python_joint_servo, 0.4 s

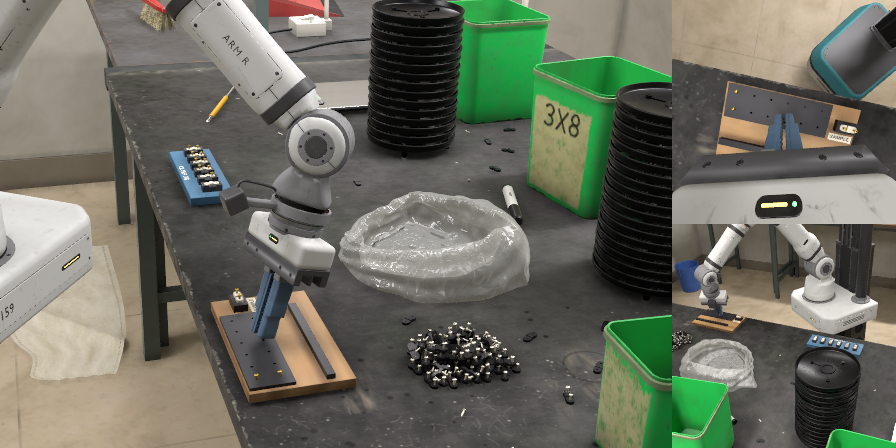R joints 2 32 103 -18 57 -44, 550 -74 797, -20 -25 -95, -80 60 1, 4. Torso joints 356. Camera 919 -1003 1385, -27 87 -42, 95 31 3
arm.servo_j([0.035, 0.562, 1.794, -0.309, 1.002, -0.765])
arm.gripper.move(0.004)
torso.move(0.356)

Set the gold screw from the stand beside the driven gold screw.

arm.servo_j([0.131, 0.462, 1.887, -0.077, 0.833, -1.003])
arm.gripper.move(0.005)
